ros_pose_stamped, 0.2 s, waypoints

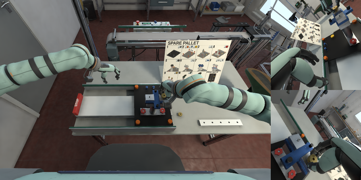R 365 -131 251, -1 0 -100, 96 28 -1, 17, tips 12 25 104, 21 53 105, 5 54 105. L 462 121 249, 0 0 -100, -50 87 0, 46, tips 13 -10 105, 20 -68 106, 5 -69 105. Base. Head 0 54. Camera 76 0 717, 57 0 -82, 0 -100 0
right_pose: {position: {x: 0.3650, y: -0.1311, z: 0.2507}, orientation: {x: -0.599, y: -0.800, z: 0.003, w: 0.004}}
right_gripper: {position: 0.0166}
right_thumb: {thumb_x: 0.0115, thumb_y: 0.0247, thumb_z: 0.1043}
right_index: {index_x: 0.0209, index_y: 0.0534, index_z: 0.1052}
right_middle: {middle_x: 0.0052, middle_y: 0.0545, middle_z: 0.1053}
left_pose: {position: {x: 0.4615, y: 0.1209, z: 0.2492}, orientation: {x: 0.258, y: -0.966, z: 0.000, w: 0.001}}
left_gripper: {position: 0.0462}
left_thumb: {thumb_x: 0.0131, thumb_y: -0.0098, thumb_z: 0.1048}
left_index: {index_x: 0.0200, index_y: -0.0684, index_z: 0.1058}
left_middle: {middle_x: 0.0051, middle_y: -0.0688, middle_z: 0.1052}
base: {forward: 0.0000, left: 0.0000, turn_left: 0.000}
head: {pan: 0.001, tilt: 0.948}

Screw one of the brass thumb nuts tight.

right_pose: {position: {x: 0.3660, y: -0.1308, z: 0.2510}, orientation: {x: -0.732, y: -0.682, z: 0.000, w: -0.002}}
right_gripper: {position: 0.0020}
right_thumb: {thumb_x: 0.0142, thumb_y: 0.0408, thumb_z: 0.0994}
right_index: {index_x: 0.0188, index_y: 0.0451, index_z: 0.1028}
right_middle: {middle_x: 0.0049, middle_y: 0.0455, middle_z: 0.1018}
left_pose: {position: {x: 0.4616, y: 0.1208, z: 0.2495}, orientation: {x: 0.258, y: -0.966, z: 0.000, w: 0.001}}
left_gripper: {position: 0.0463}
left_thumb: {thumb_x: 0.0130, thumb_y: -0.0099, thumb_z: 0.1048}
left_index: {index_x: 0.0200, index_y: -0.0685, index_z: 0.1058}
left_middle: {middle_x: 0.0051, middle_y: -0.0689, middle_z: 0.1052}
